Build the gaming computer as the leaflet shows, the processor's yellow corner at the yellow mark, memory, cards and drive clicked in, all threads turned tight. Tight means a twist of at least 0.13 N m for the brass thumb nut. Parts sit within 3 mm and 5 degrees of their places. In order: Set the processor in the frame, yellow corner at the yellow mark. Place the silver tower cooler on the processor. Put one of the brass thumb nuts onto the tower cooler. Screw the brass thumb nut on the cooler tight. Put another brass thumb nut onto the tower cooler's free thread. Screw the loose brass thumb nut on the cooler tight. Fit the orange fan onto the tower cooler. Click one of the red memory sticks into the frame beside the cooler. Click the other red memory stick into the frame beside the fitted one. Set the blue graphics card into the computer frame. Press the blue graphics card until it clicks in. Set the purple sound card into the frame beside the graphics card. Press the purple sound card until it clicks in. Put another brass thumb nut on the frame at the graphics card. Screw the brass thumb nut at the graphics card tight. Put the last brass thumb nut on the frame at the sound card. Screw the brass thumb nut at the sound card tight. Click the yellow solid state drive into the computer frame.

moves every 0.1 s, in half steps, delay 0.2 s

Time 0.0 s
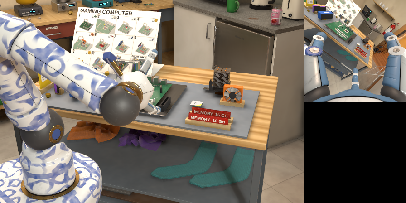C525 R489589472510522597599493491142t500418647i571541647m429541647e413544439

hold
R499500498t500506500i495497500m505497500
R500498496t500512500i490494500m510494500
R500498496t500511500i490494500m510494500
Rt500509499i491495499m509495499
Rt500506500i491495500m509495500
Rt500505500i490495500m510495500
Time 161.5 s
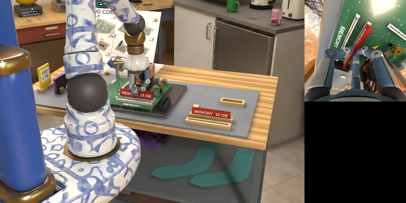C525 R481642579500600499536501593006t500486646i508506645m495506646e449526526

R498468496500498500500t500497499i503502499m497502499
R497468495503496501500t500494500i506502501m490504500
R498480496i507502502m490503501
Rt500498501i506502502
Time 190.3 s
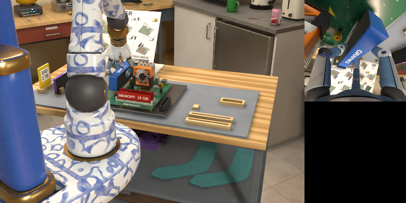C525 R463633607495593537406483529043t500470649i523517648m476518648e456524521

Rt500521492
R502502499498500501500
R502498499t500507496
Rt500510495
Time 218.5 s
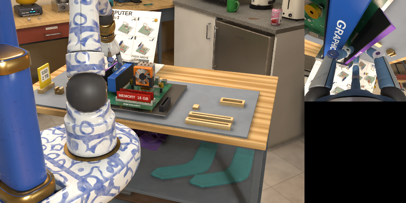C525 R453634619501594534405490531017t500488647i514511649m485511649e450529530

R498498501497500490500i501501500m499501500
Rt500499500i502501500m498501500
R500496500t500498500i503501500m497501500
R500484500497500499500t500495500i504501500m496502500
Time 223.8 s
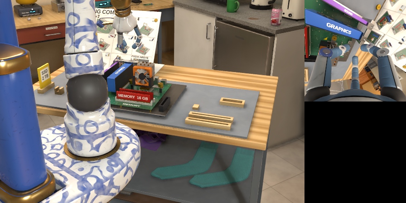C525 R471609615504594535542466584031t500476647i520512647m480511646e449523519

hold
B499504500
B496510500
B494518500
B492525501
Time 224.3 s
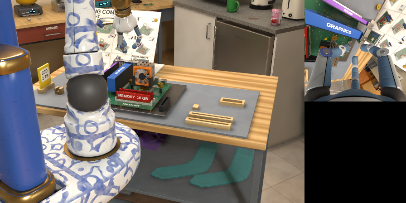C525 R470609615504594535542466584031t500476647i520512647m480511646e447523520

B490531501
B488535501
B487538501
B487538501
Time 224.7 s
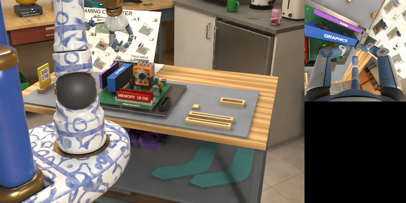C525 R461610619504594535541467585031t500476647i520512647m480511646e439523523

B487537501
B488534501
B490531501
B492526501
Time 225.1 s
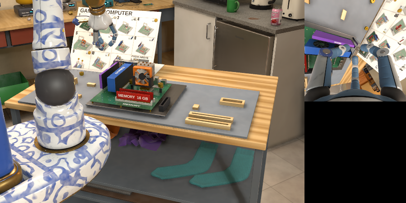C525 R445610626504594535541467585031t500476647i520512647m480511646e424523530

B494519501
B496511501
hold
hold
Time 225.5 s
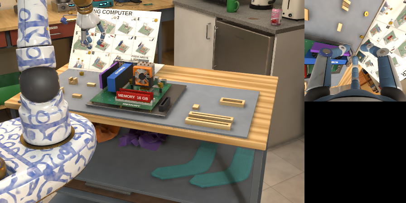C525 R434610631504594535541467585031t500476647i520512647m480511646e413523534

R506514512496500500500
R511530530489500501500
R520552553481500503500
R527566567475500504500
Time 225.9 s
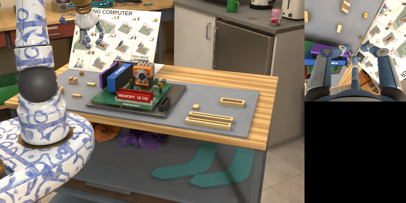C525 R433611632504594533541468586031t500476647i520512647m480511646e411525540

R530576577472500503500
R530580581472500503500
R530584577475502504500
R527586565479502504500
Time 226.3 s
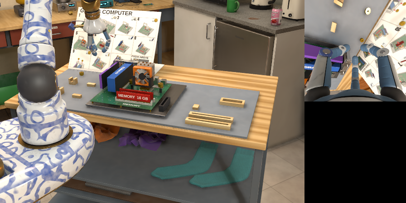C525 R438624644502599517541484590031t500476647i520512647m480511646e413538559

R518576540487500502500
R507562519
R501532506500500500500
R499510503
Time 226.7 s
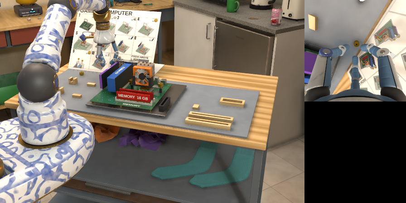C525 R443642657500600500542500591031t500476647i520512647m480511646e422566579

hold
hold
hold
hold
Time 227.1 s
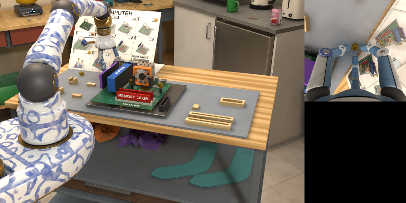C525 R443646658500600500542500591031t500476647i520512647m480511646e423569580

hold
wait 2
R499514498
R501528497501500502500
R499532498
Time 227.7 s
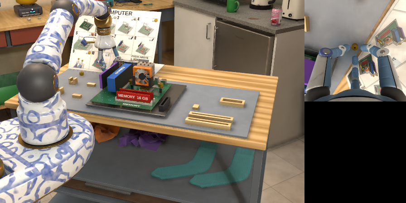C525 R443646658500600500542500591031t500476647i520512647m480511646e422569580

R500526500
R500516500
hold
hold
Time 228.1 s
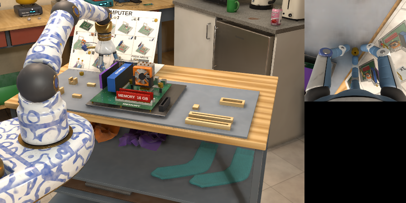C525 R443652657499600500542500591031t500476647i520512647m480511646e423571581

R500498500t500505500i496498500m504498500
R500496500
Rt500505500i496497500m504498500
Rt500505500i496497500m504498500
Rt500505500i496497500m504498500
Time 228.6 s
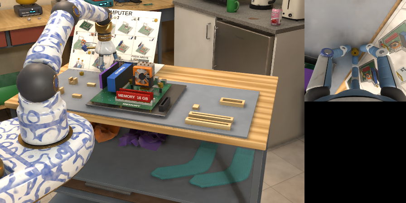C525 R443652658499600500542500591024t500481647i518510647m483510646e423571581

Rt500505500i496498500m504498500
Rt500500499i498499500m500499500
Rt500503498i495498497m504497497
Rt500507497i491495495m508495495
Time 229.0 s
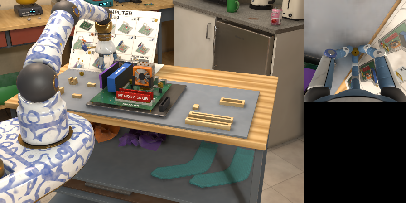C525 R443652658499600500542500591017t500485647i515508647m485509647e423571581

Rt500509496i489494494m511494494
Rt500509496i490494495
hold
hold
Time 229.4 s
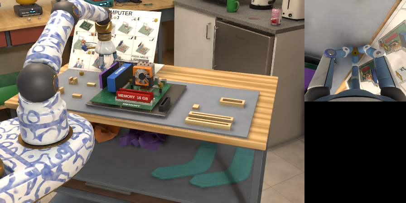C525 R443652658499600500542500591015t500485646i513508646m486508646e423571581

R501472497500498500500i491493495
R504444495500492500500
R514416488500468500500
R526406480500442500500
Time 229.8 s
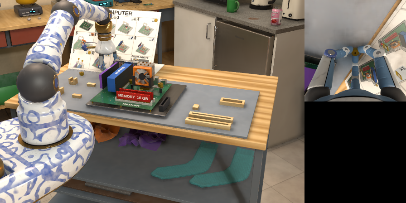C525 R443648657499600500541500591015t500485646i513508646m487508646e423568580

R534416474500424500500
R537434467500412500500
R541454466497406499500e519464477
R542464467497406499500e520472478
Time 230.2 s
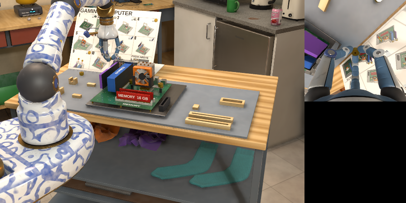C525 R448632654499600501506499600014t500485646i513507646m487508646e426560576

R538470469498406501500e524472477
R540474468500406500500e527472475
R539474467500406500500e527472473
R539474467498406501500e527478473
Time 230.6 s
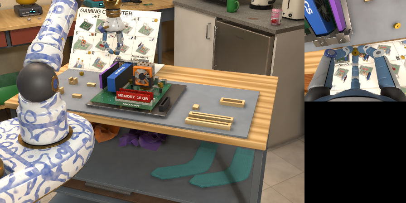C525 R457623646499600500435499576014t500485646i513507646m487508646e432551569

R539474467498406501500
R540476468500406500500
R540484468500406500500
R536498470500410500500m509493495
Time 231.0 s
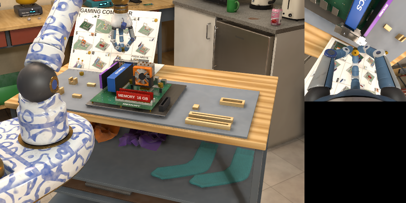C525 R465619640499600500403499525014t500485646i513507646m487508646e436547564

R528522479500436500500
R516540487500462500500
R506532495500484500500
R501512497
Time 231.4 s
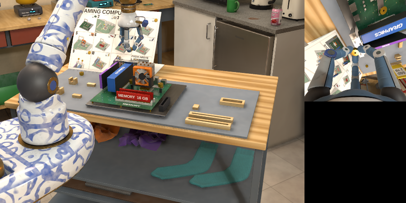C525 R473618634499600501406499466014t500485646i513507646m487508646e442544560

hold
hold
hold
R498504501
